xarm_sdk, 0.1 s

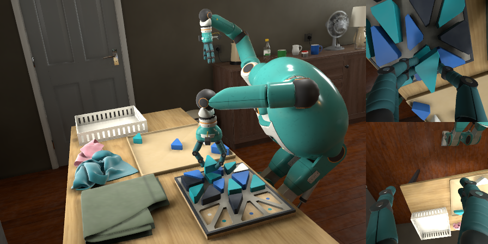R 299 -400 1093, 0 0 -100, 0 100 0, 126, tips 0 -75 146, 12 74 147, -12 74 147. L 497 386 842, 0 0 -100, 94 -34 0, 35, tips 0 27 145, 12 -24 146, -12 -26 147. Base. Camera 717 1387 1361, -13 -94 -33, -98 16 -9
right.set_servo_cartesian([298.7, -400.2, 1093.2, 179.9, 0.1, 179.9])
right.set_gripper_position(850)
right.move_thumb(0.0, -74.9, 145.6)
right.move_index(11.5, 73.7, 146.7)
right.move_middle(-11.5, 73.7, 146.7)
left.set_servo_cartesian([496.5, 385.9, 842.2, 179.8, 0.1, 70.0])
left.set_gripper_position(238)
left.move_thumb(0.0, 27.3, 145.4)
left.move_index(11.5, -23.8, 146.3)
left.move_middle(-11.5, -26.4, 146.9)
base.move(0.0, 0.0, 0.0)

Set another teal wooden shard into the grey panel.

right.set_servo_cartesian([298.8, -400.3, 1093.1, 180.0, 0.0, 179.9])
right.move_index(11.5, 73.6, 146.8)
right.move_middle(-11.5, 73.6, 146.8)
left.set_servo_cartesian([503.6, 450.1, 842.2, 179.7, -0.4, 66.5])
left.set_gripper_position(138)
left.move_thumb(0.0, 18.5, 143.4)
left.move_index(11.5, -19.1, 145.3)
left.move_middle(-11.5, -17.4, 144.9)
